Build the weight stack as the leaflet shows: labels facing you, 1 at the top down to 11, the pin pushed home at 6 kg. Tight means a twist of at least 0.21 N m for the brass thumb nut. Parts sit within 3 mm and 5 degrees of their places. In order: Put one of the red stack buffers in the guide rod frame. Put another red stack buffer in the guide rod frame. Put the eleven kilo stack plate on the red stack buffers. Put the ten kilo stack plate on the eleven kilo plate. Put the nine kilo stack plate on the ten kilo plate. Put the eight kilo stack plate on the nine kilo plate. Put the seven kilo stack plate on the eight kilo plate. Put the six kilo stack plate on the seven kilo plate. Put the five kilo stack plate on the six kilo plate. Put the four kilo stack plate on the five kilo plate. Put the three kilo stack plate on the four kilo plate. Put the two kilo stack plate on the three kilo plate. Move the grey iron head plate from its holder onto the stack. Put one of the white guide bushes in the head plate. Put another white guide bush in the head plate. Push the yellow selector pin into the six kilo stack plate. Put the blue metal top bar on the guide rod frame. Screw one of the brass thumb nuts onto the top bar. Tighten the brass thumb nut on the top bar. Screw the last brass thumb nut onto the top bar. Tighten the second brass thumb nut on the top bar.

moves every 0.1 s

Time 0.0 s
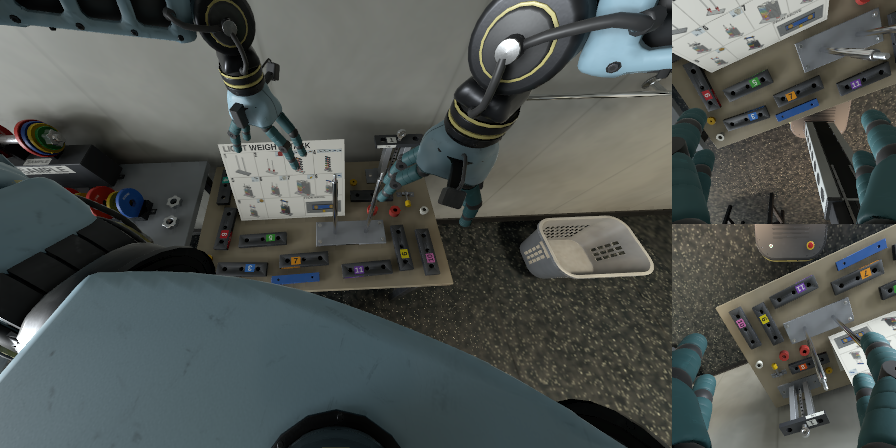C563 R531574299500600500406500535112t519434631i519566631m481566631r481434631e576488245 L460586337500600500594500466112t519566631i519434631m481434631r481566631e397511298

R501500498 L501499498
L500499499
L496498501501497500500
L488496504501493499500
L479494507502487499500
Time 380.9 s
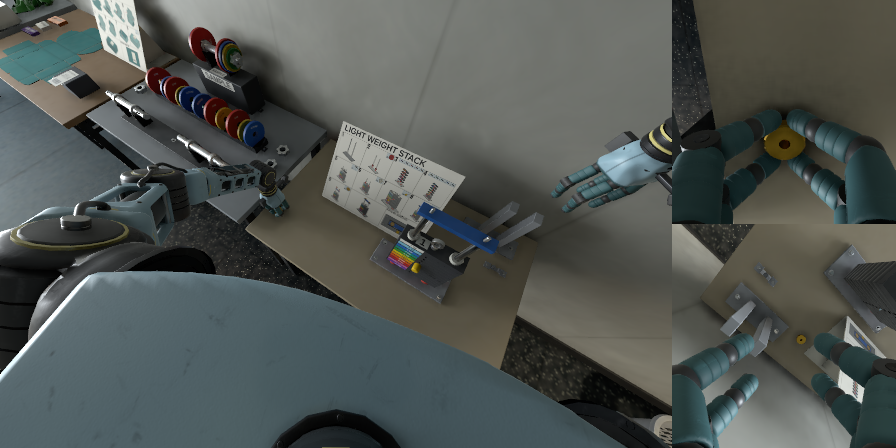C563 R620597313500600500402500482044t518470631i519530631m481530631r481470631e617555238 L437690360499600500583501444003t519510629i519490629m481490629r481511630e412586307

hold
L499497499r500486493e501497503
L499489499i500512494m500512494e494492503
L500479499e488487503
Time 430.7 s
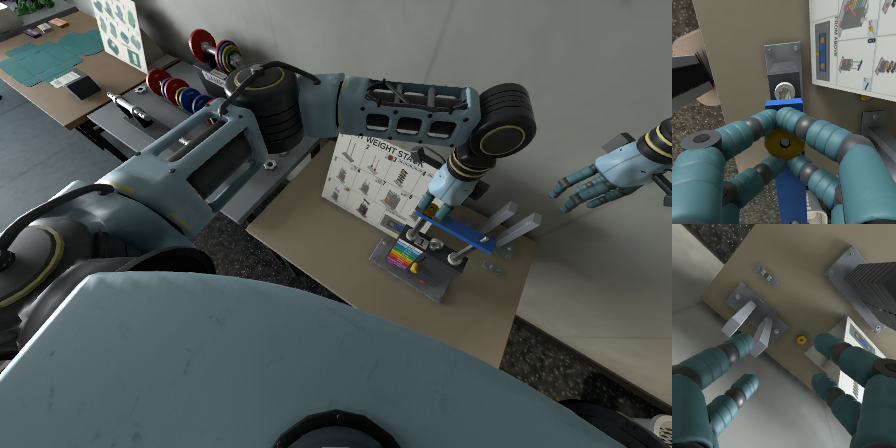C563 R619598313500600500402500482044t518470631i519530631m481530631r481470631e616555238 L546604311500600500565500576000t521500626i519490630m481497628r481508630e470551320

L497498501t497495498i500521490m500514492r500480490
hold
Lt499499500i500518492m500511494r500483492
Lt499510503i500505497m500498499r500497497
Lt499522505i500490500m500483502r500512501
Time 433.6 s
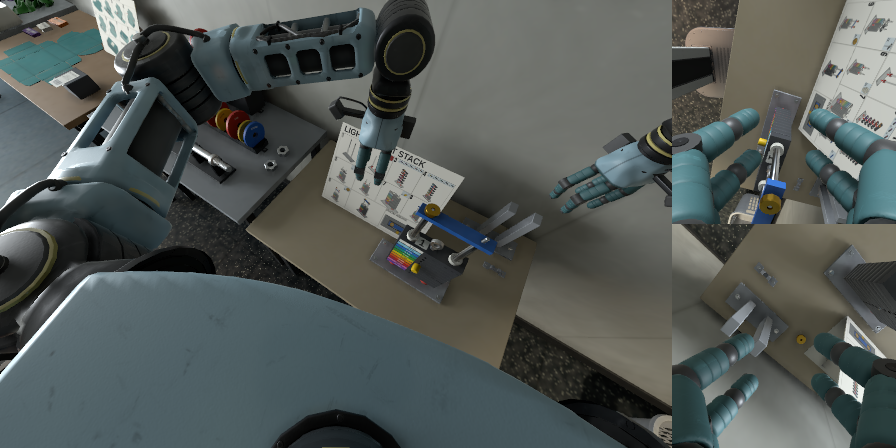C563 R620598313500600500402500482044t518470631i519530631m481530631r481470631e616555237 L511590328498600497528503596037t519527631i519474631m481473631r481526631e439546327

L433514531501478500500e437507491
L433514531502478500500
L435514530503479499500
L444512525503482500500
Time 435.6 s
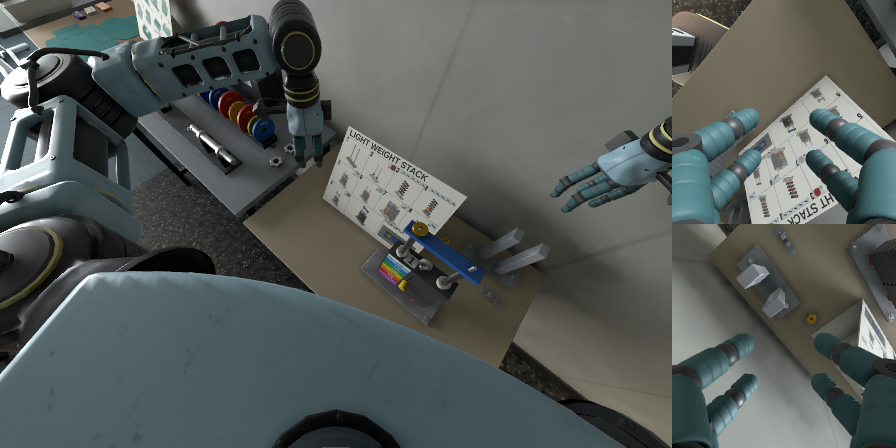C564 R618596313500600500402500482044t518470631i519530631m481530631r481470631e616554237 L480595342499600500493500600037t519527631i519474631m481473631r481526631e407548318

hold
hold
hold
hold
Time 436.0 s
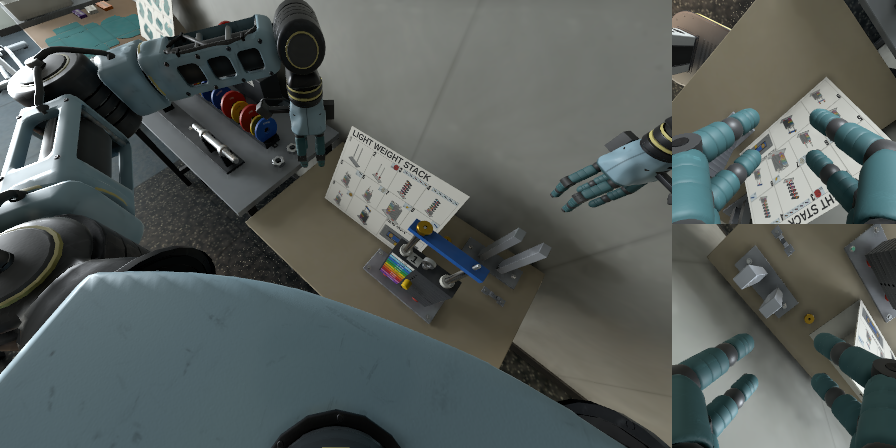C563 R620597313500600500402500482044t518470631i519530631m481530631r481470631e616554238 L481595343499600500493500600037t519527631i519474631m481473631r481526631e408548319

hold
hold
hold
hold
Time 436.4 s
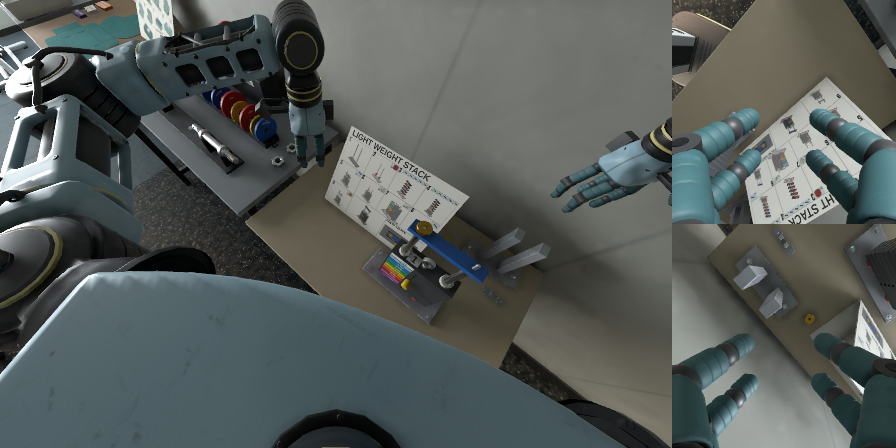C563 R620596313500600500402500482044t518470631i519530631m481530631r481470631e617554238 L481595343499600500493500600037t519527631i519474631m481473631r481526631e409548319

hold
hold
R500500499 L500500499
R499504498e499506502 L499505498e500506501
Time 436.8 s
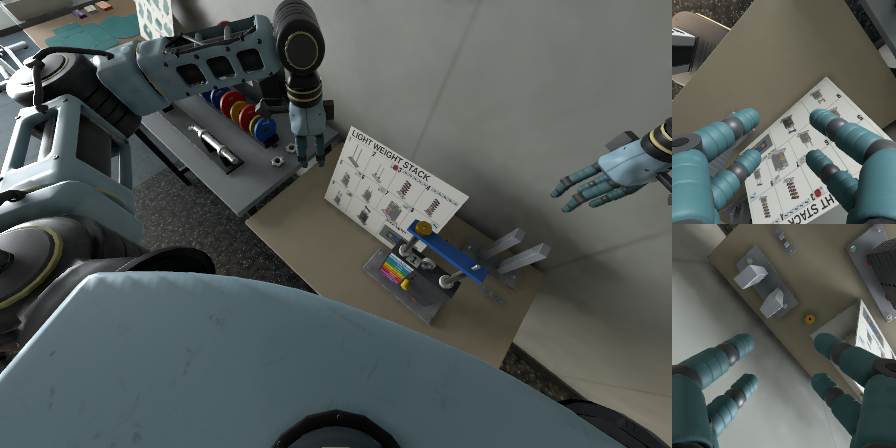C563 R620597313500600500402500482044t518470631i519530631m481530631r481470631e616554237 L481595343499600500493500600037t519527631i519474631m481473631r481526631e409548319

R498513498e499514502 L498513498e500514501
R499523499e499522502 L498523499e501522500
R499528500e499525502 L499528500e501525500
R500526500e500524501 L500526500e501524501
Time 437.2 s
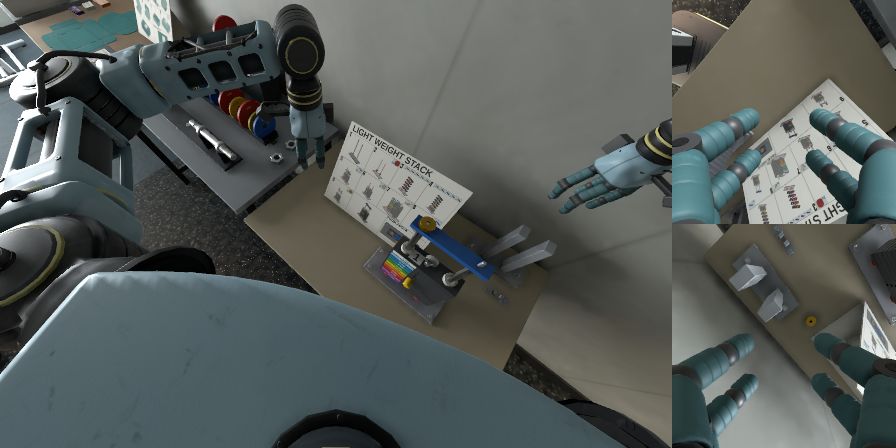C563 R620598313500600500402500482044t518470631i519530631m481530631r481470631e616554238 L481597343499600500493500600037t519527631i519474631m481473631r481526631e409548319

R499526499e500525501 L500526499e501525501
R499526498e500527501 L499526498e501527501
R499523498e500528502 L499524498e501528501
R499515499e499522503 L499516499e503522502
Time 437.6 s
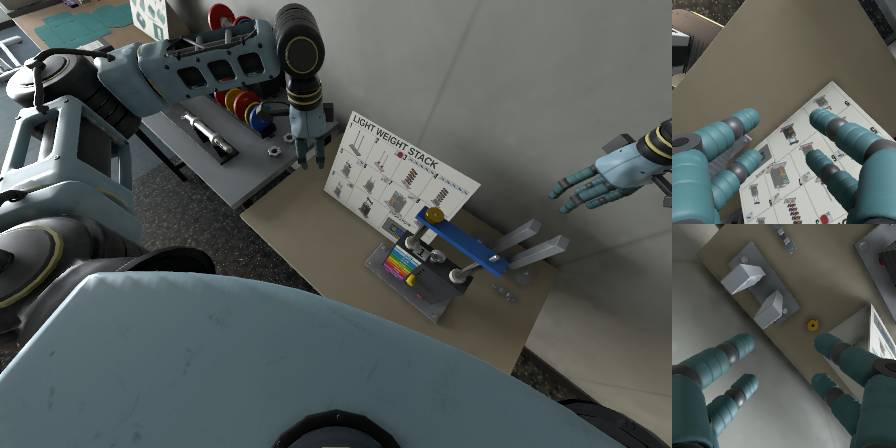C563 R620597313500600500402500482044t518470631i519530631m481530631r481470631e617553237 L481596343499600500493500600037t519527631i519474631m481473631r481526631e409547319

R499507499
hold
hold
hold
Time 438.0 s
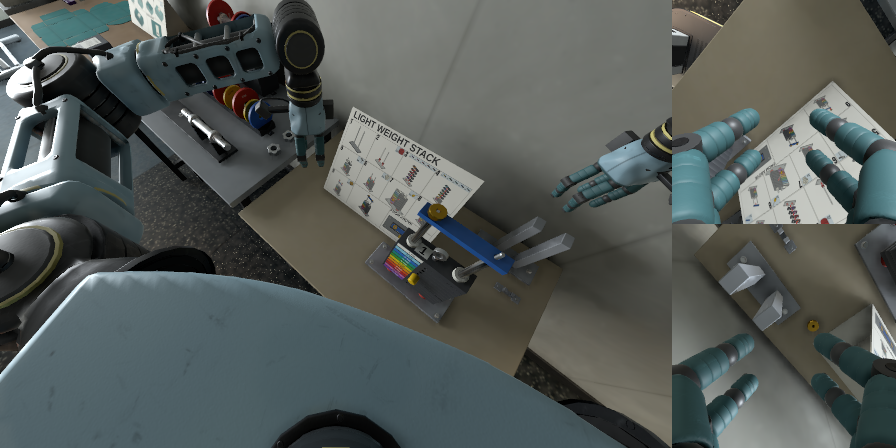C563 R620596313500600500402500482044t518470631i519530631m481530631r481470631e617554238 L481595343499600500493500600037t519527631i519474631m481473631r481526631e409548319

hold
hold
R499501501500504500500t500496500i500504500m500504500r500496500
R498503504500508500500
R494509511499514501500m500503500r500496500
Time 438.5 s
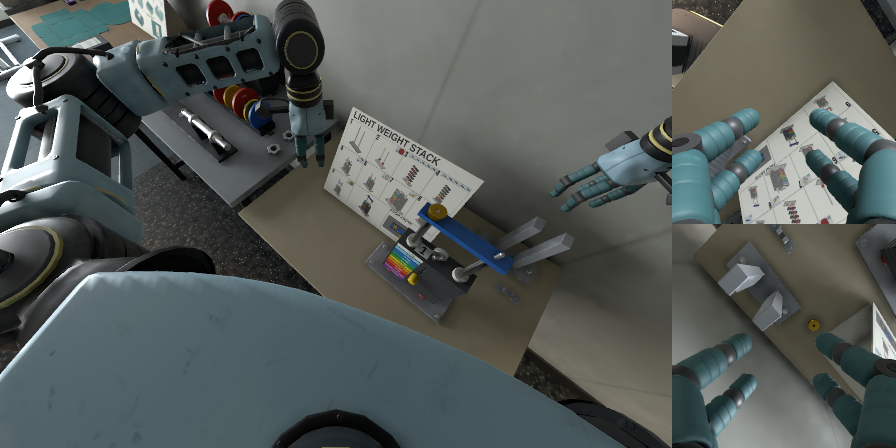C563 R619597314500600500401500486049t518468631i519532631m481533631r481468631e616554238 L481595343499600500493500600037t519527631i519474631m481473631r481526631e409548319

R490515517499518502500
R485523522499522502500
R481528523500523502500
R477534521500524501500
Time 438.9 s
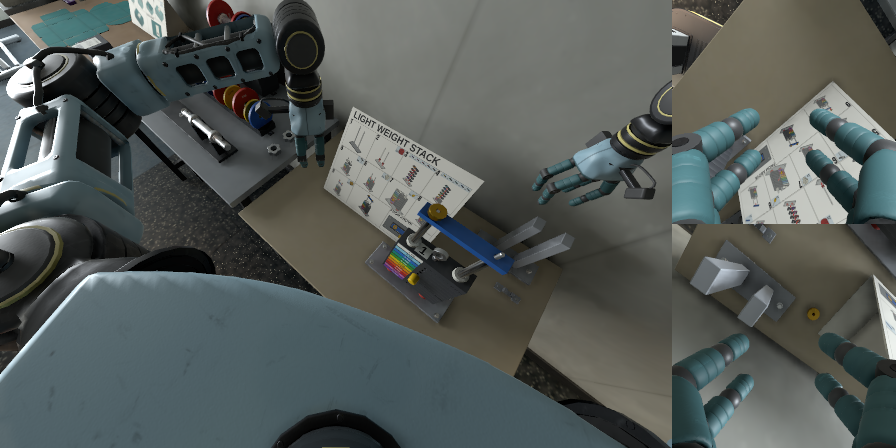C563 R616603320498600498400498508052t518466631i519534631m481533631r481466631e613557245 L481595343499600500493500600037t519527631i519474631m481473631r481526631e409548319

R475539517501524500500
R473546513501524500500
R473552509501523499500
R475559505501522499500
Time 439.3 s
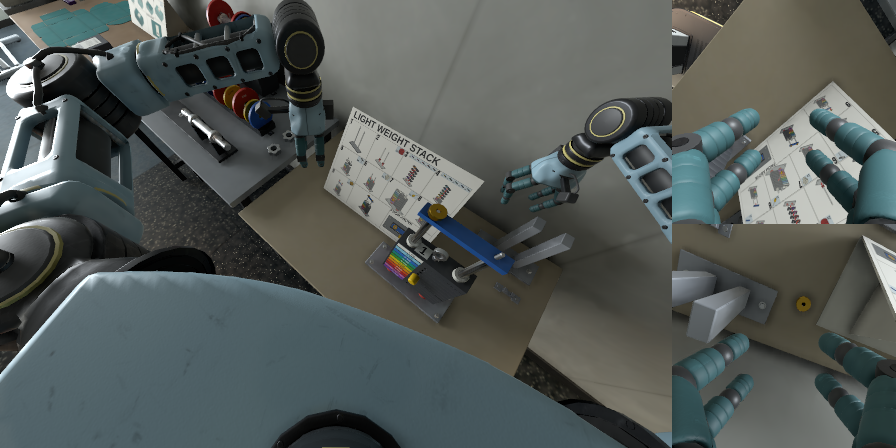C563 R607618326497600499406498535052t518466631i519534631m481533631r481466631e610564249 L481595343499600500493500600037t519527631i519474631m481473631r481526631e409548319

R478563501500521498500
R483566499500519498500e487524505
R486567498501517499500e486523506
R490567497501515499500
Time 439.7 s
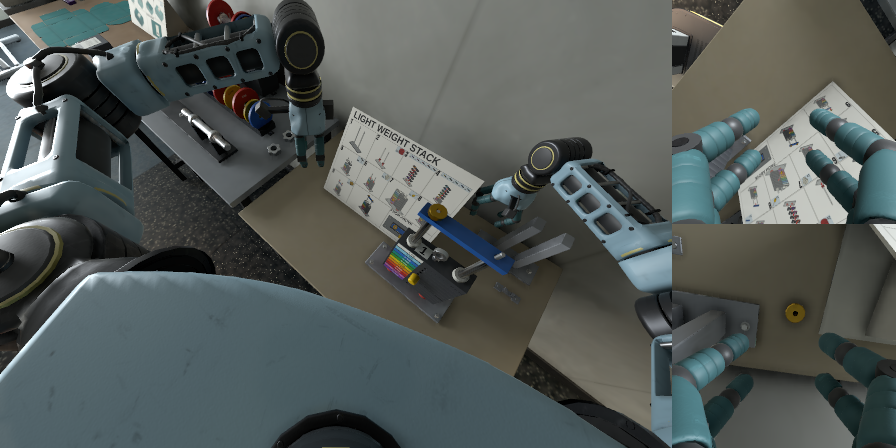C563 R601639326499600499417500555052t518466631i519534631m481533631r481466631e606572251 L481595343499600500493500600037t519527631i519474631m481473631r481526631e409548319

R493565497501513499500
R496556497501510499500
R498544498501507499500
R499527498
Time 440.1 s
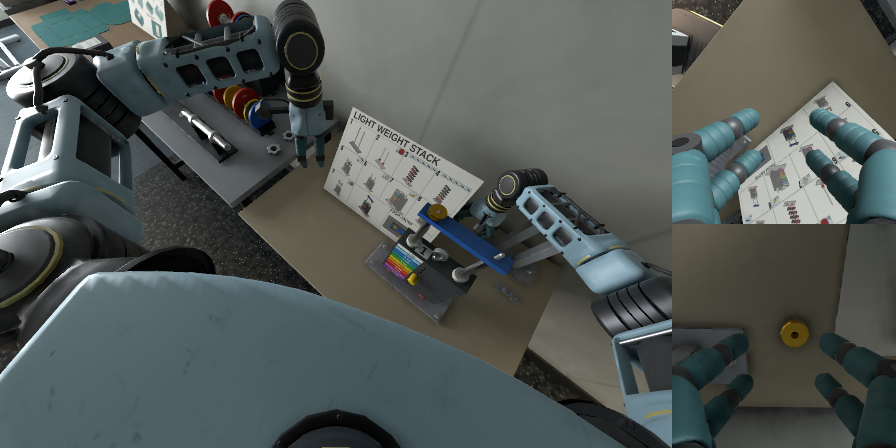C563 R599659326500600500425500566052t518466631i519534631m481533631r481466631e600579253 L481595343499600500493500600037t519527631i519474631m481473631r481526631e409548319

R500513499500502500500
hold
R500500499
hold
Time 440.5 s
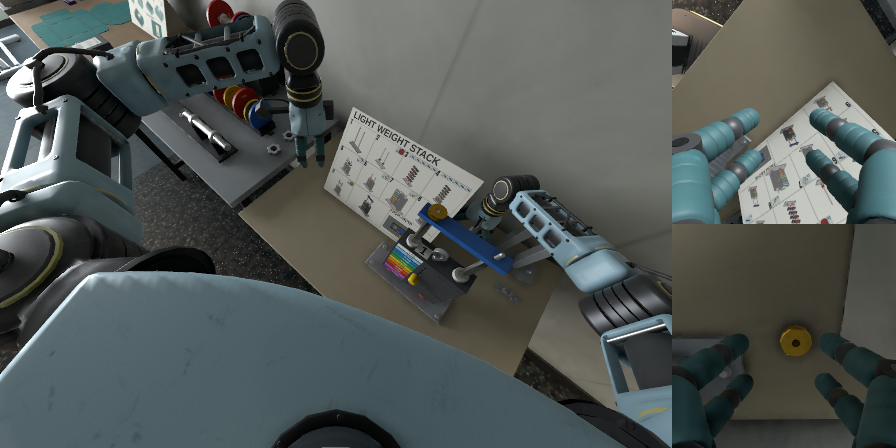C563 R599663326500600500426500567052t518466631i519534631m481533631r481466631e598581254 L481595343499600500493500600037t519527631i519474631m481473631r481526631e409548319

hold
R499506498501500499500
R499514498
R499520498
R499520498
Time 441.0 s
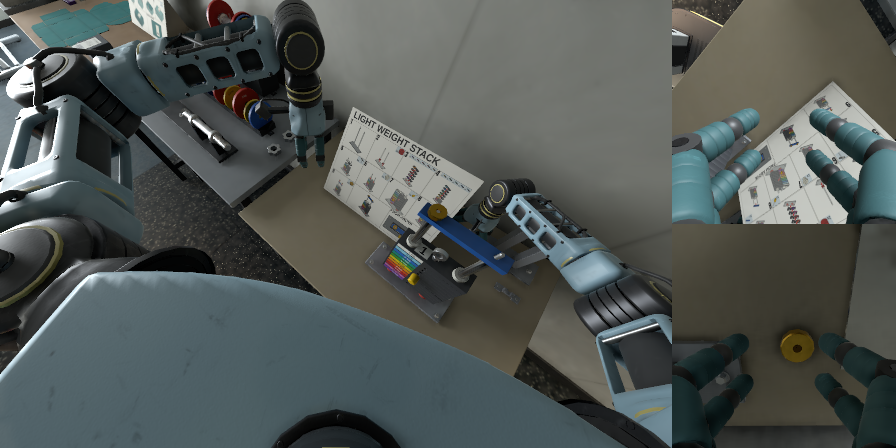C563 R599666326500600500426500567052t518466631i519534631m481533631r481466631e597582254 L481595343499600500493500600037t519527631i519474631m481473631r481526631e409548319

R499519498
R499517498
hold
R500505499
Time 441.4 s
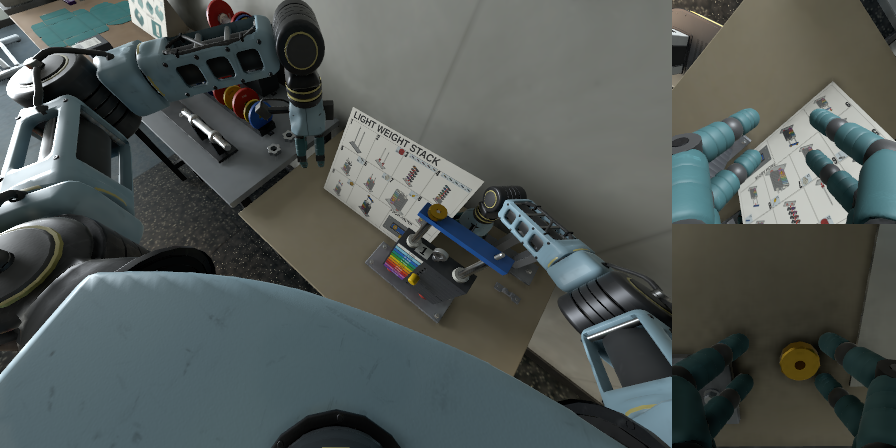C563 R599672325500600500426500567052t518466631i519534631m481533631r481466631e594584256 L481595343499600500493500600037t519527631i519474631m481473631r481526631e409548319

hold
hold
hold
Rt500506500i500494500m500494500r500506500
Rt500512500i500488500m500488500r500512500
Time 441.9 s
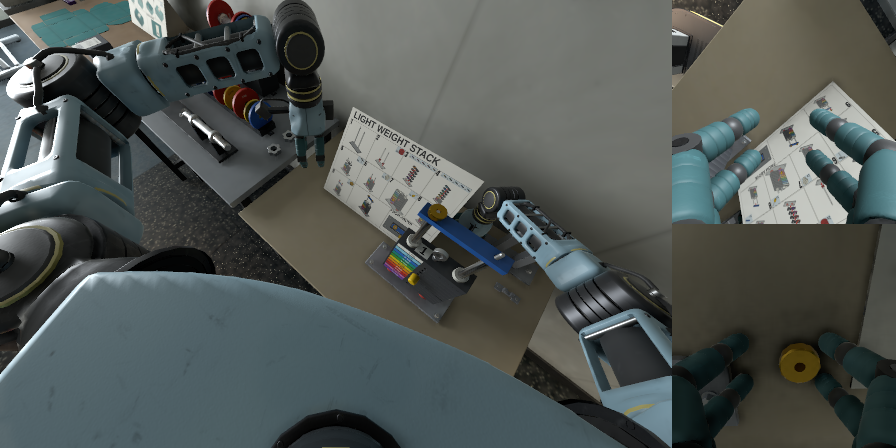C563 R599673326501600500426500567050t518467631i519533631m481533631r481467631e594584256 L481595343499600500493500600037t519527631i519474631m481473631r481526631e409548319

Rm500488500r500512500
Rt500512500i500488500m500487500r500512500
Rt500511500i500489500m500487500r500512500
Rt500503500i500497500m500498499r500503499
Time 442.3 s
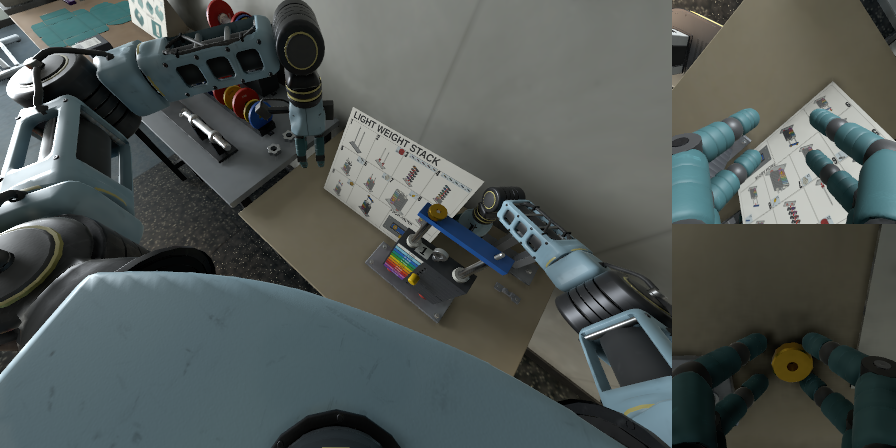C563 R599673326501600500426500567022t518482631i519520631m481519632r481481631e594584256 L481595343499600500493500600037t519527631i519474631m481473631r481526631e409548319

Rt500504498i500491497m500490496r500510496
Rt500512493i500477488m500476487r500523487
Rt500529484i500459473m500458472r500541473
Rt500527485i500462473m500463473r500537474
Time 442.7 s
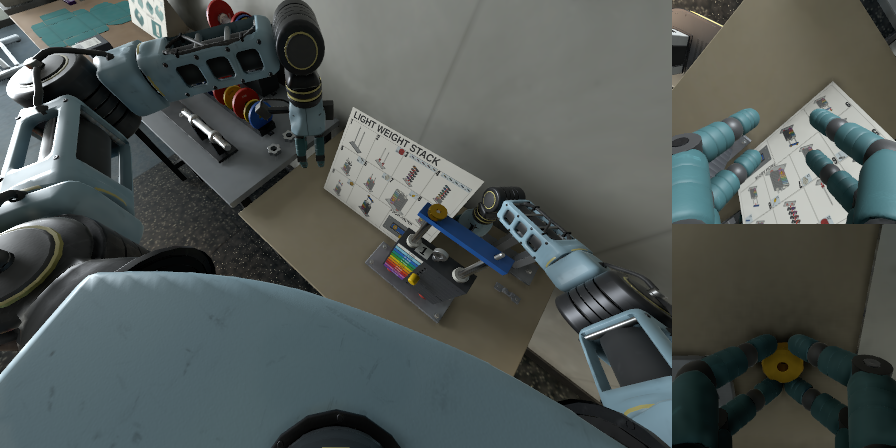C563 R599673326501600500426500567005t519489627i519509627m481506627r481492627e594584256 L481595343499600500493500600037t519527631i519474631m481473631r481526631e409548319

Ri500466476m500469477r500533476
Rm500470477
Rt497519489i500472481m500475481r500528479
Rt497513494i500479488m500481488r500522486
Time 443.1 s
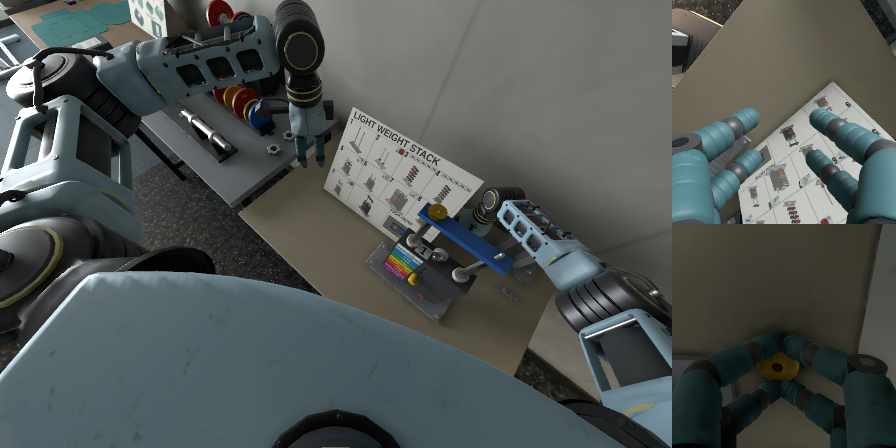C563 R599673326501600500426500567000t521493627i519506626m481502626r481494627e594584256 L481595343499600500493500600037t519527631i519474631m481473631r481526631e409548319

Rt497510496i500484492m500486492r500518490
Rt497509496i500485492m500486492r500517490
Rt497509496i500486493m500487492r500516490
Rt499507497i500488494m500489494r500514492
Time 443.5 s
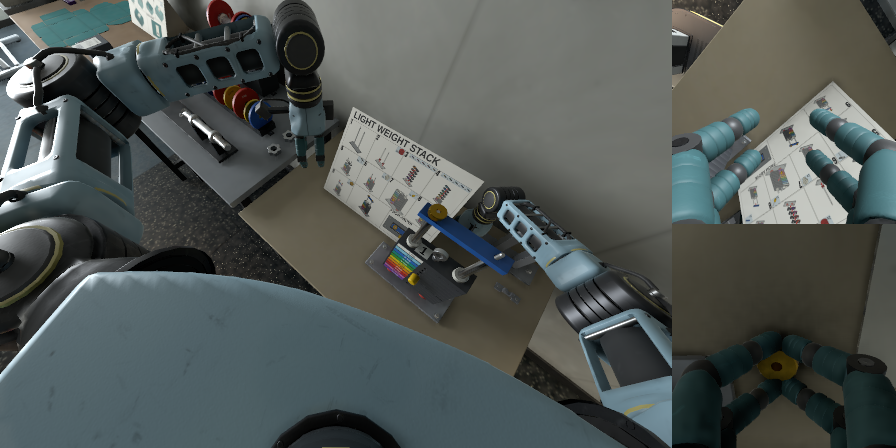C563 R599673326501600500426500567000t521491628i519506627m481504627r481493628e594584256 L481595343499600500493500600037t519527631i519474631m481473631r481526631e409548319

Rt499499500i500499500m500500499r500503498
Rt499490502i500511503m500513503r500490502
Rt499487503i500515504m500518504r500485503
Rt498488503i500517504r500483503
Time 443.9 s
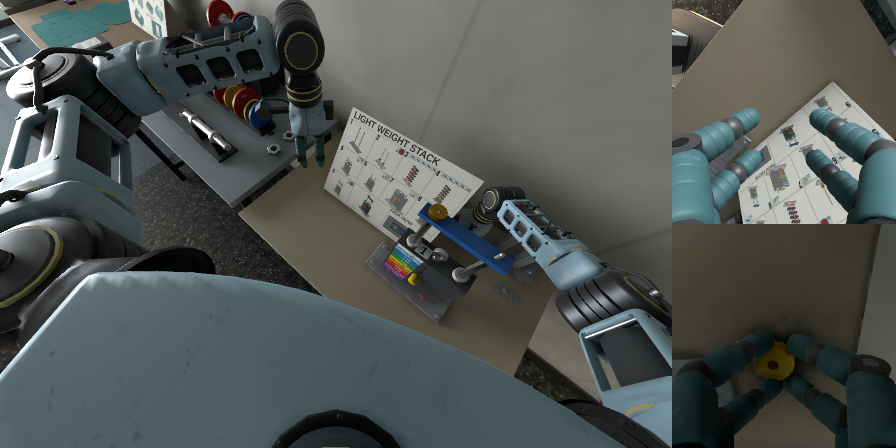C563 R599673326501600500426500567014t522483630i519513629m481512629r481490629e594584256 L481595343499600500493500600037t519527631i519474631m481473631r481526631e409548319

Rt498491502i500510502r500483503
Rt497495501i500504501m500504501r500484503
R500501498t497498500r500486502
Rt497501500r500487502
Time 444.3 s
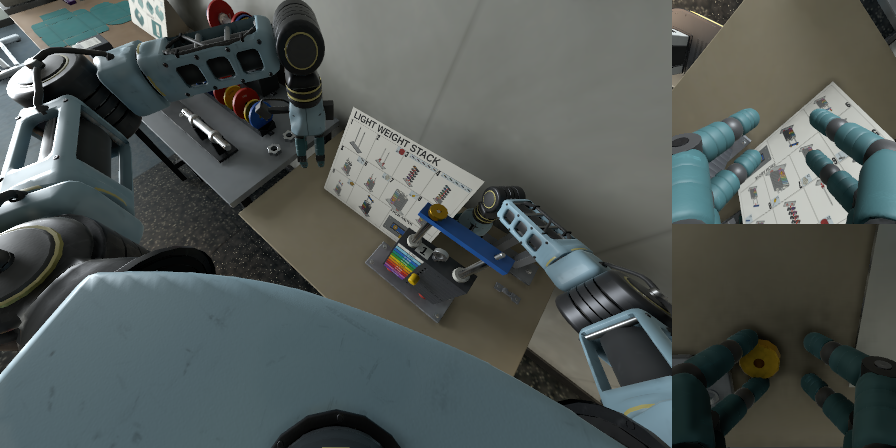C563 R599672326501600500426500567034t521473632i519523631m481522631r481479630e594584256 L481595343499600500493500600037t519527631i519474631m481473631r481526631e409548319

Rt497506498i500494498m500494498r500502500
Rt497513496i500485495m500485495r500514496
Rt497519494i500476491m500477491r500523492
Rt498519494i500478491m500479491r500521491
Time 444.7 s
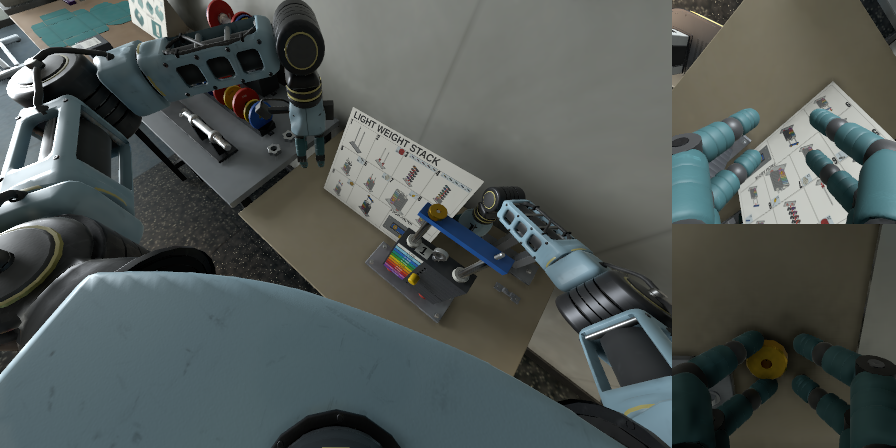C563 R599673325501600500426500567015t520480630i519511628m481510628r481492626e594584256 L481595343499600500493500600037t519527631i519474631m481473631r481526631e409548319

Rt498511497i500492497m500492497r500505498
Rt499506499i500496499m500496499r500502500
R500497499t500501500i500499500m500499500r500501500
R500495499t500498500i500501500m500501500r500499500
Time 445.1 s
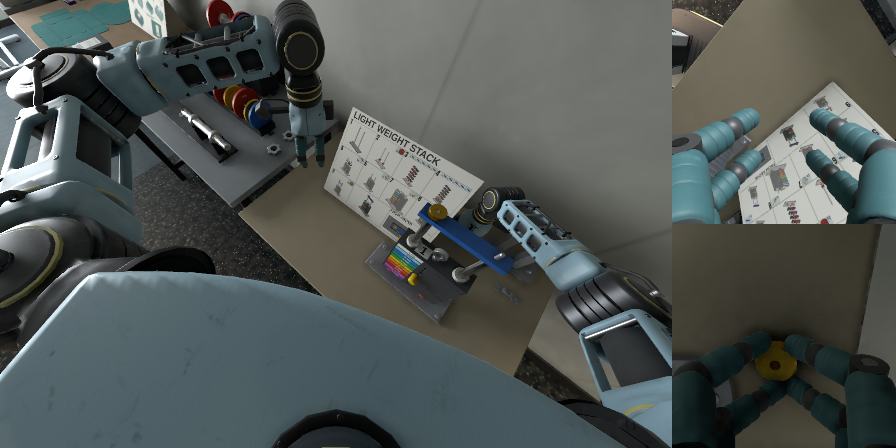C563 R599673325501600500426500567010t520483630i519509627m481508627r481495625e594584256 L481595343499600500493500600037t519527631i519474631m481473631r481526631e409548319

R500494499t500496500i500503500m500503500r500497500
R499494499t499495500i500505500m500504500r500495501
Rr500495501
Rt499499499r500495501
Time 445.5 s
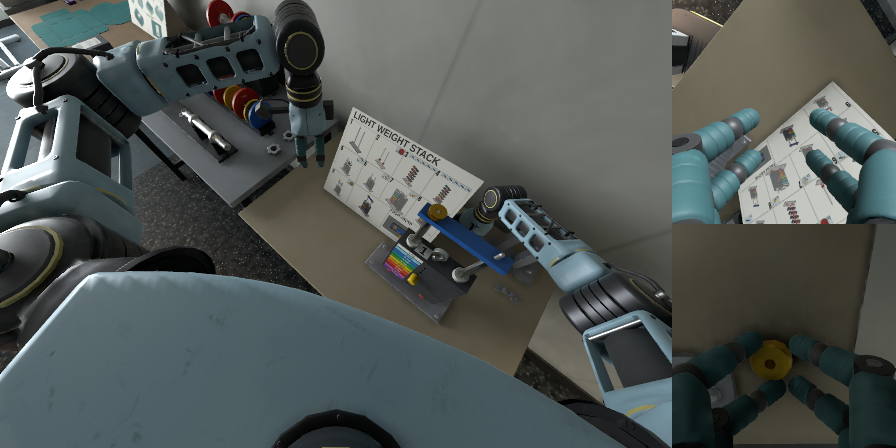C563 R599671325501600500426500567020t520476630i519512627m481511627r481493625e595584255 L481595343499600500493500600037t519527631i519474631m481473631r481526631e409548319

R500498499r500495501
hold
Rr500495501
Rt500503499
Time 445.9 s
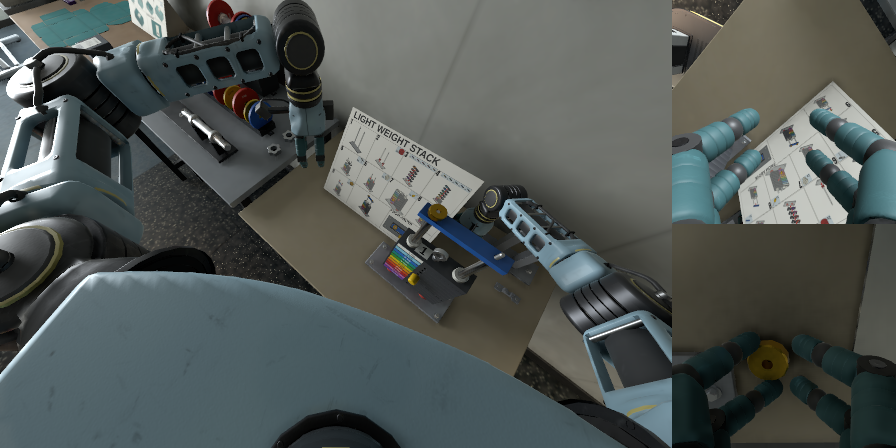C563 R599671326501600500426500567023t520475630i519514627m481512627r481491625e595584255 L481595343499600500493500600037t519527631i519474631m481473631r481526631e409548319

hold
Rr500496501
Rt499503499
Rt499504499
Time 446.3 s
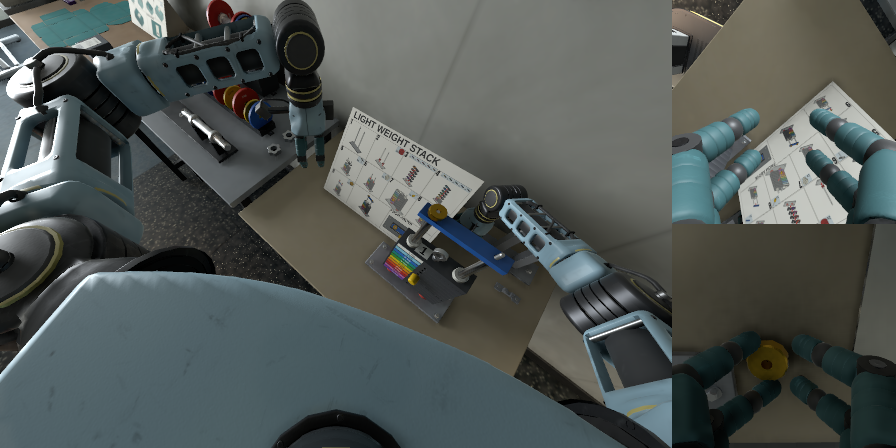C563 R599671326501600500426500567022t521475629i519514628m481512627r481490625e595584255 L481595343499600500493500600037t519527631i519474631m481473631r481526631e409548319

R499501499
R499503499t499504499r500496502
hold
hold
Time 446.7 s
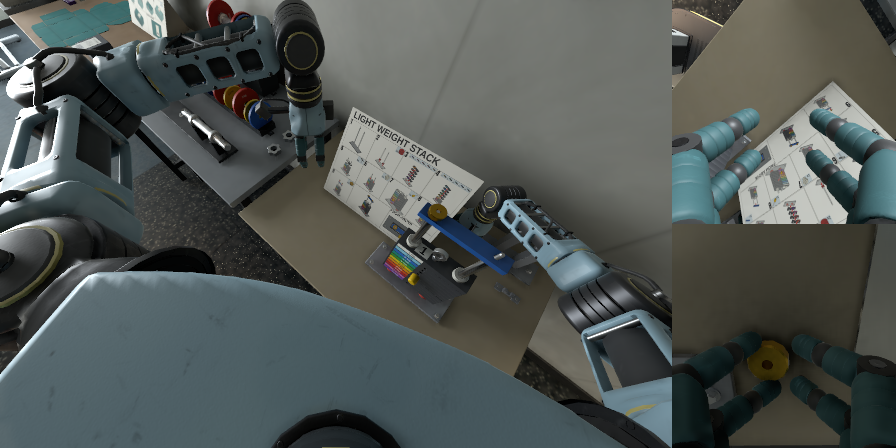C563 R599672326501600500426500567022t520476629i519514628m481512627r481490625e594584256 L481595343499600500493500600037t519527631i519474631m481473631r481526631e409548319

Rt499504499
hold
hold
R500499499t500487501
Rt501471500
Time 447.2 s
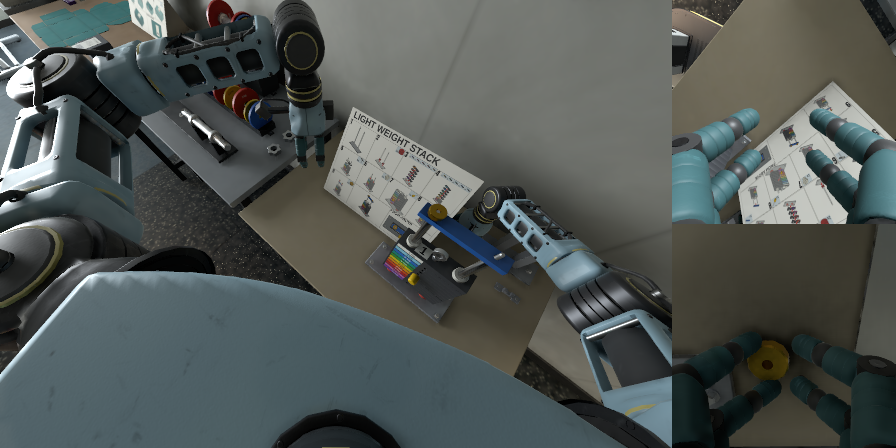C563 R599672326501600500426500567023t520474630i519514627m481512627r481490625e594584256 L481595343499600500493500600037t519527631i519474631m481473631r481526631e409548319

Rt501467499
Rt500474497
Rt500499500
Rt499512502
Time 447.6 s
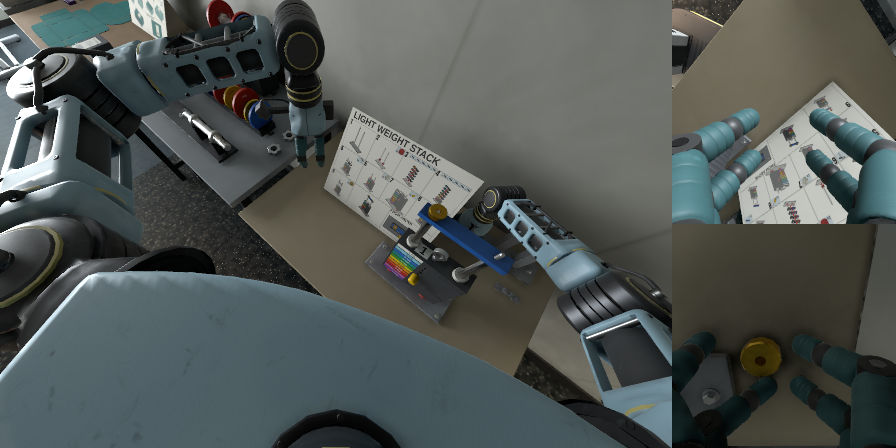C563 R599672326501600500426500567055t521443629i519514627m481512627r481487627e594584256 L481595343499600500493500600037t519527631i519474631m481473631r481526631e409548319

Rt499515502
Rt499507501
hold
Rt499499501
hold
Rt499499500
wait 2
R500495499
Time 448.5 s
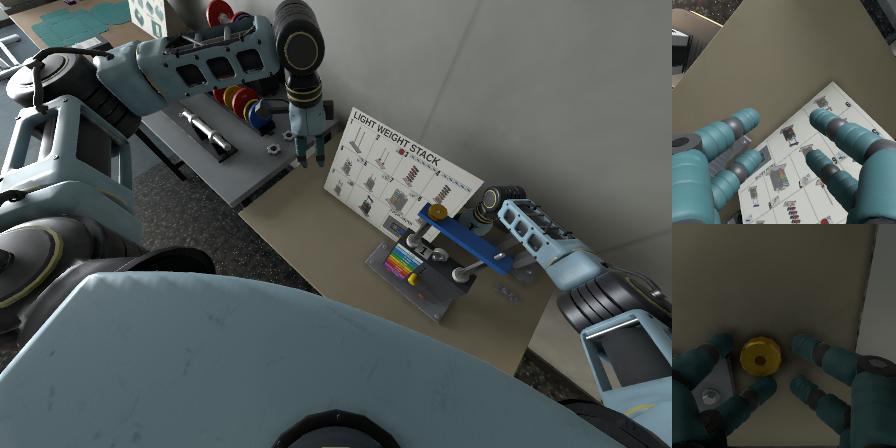C563 R599672326501600500426500567043t519455631i519514627m481512627r481486627e594584256 L481595343499600500493500600037t519527631i519474631m481473631r481526631e409548319

R500491498
R500488499
R500488498
R500491499
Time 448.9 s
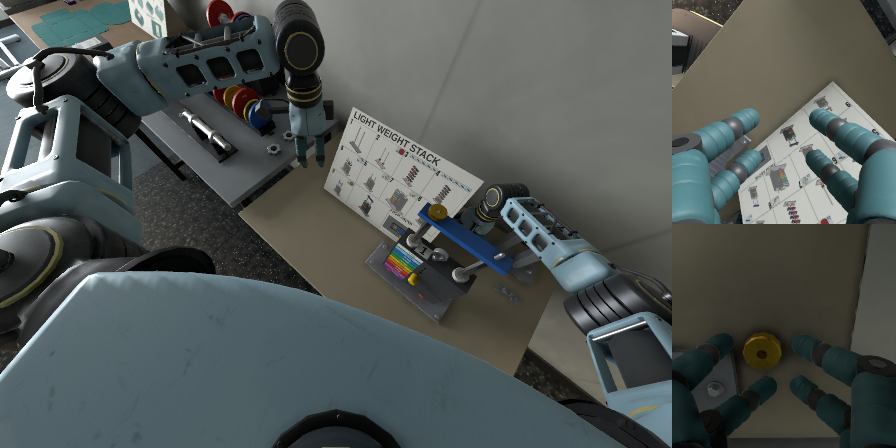C563 R599669326501600500426500567043t519455631i519514628m481512627r481486627e596583255 L481595343499600500493500600037t519527631i519474631m481473631r481526631e409548319

hold
R499498499
hold
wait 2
R501498497500498500500t500512500i500508504m500510504r500492504
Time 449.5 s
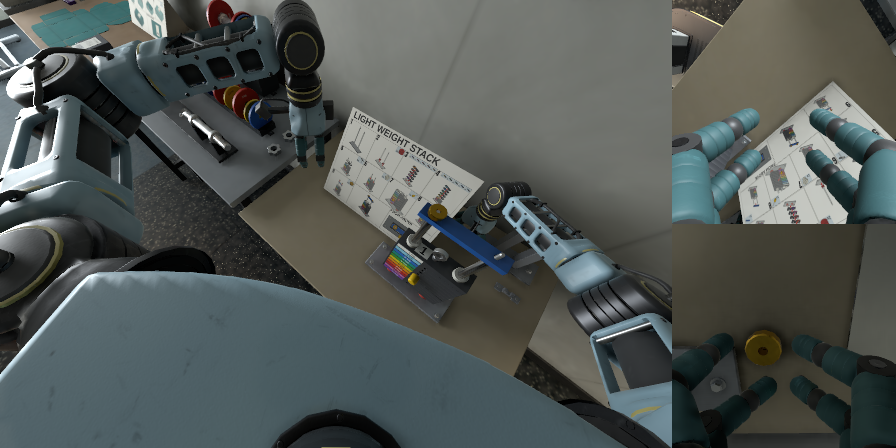C563 R599668326501600500426500567043t519455631i519514627m481512627r481486627e596583254 L481595343499600500493500600037t519527631i519474631m481473631r481526631e409548319

R502497495500495500500
R503497493500493500500t500512500
R504498493500493500500t500512500i500504501m500504501
R504499493500493500500t500512500
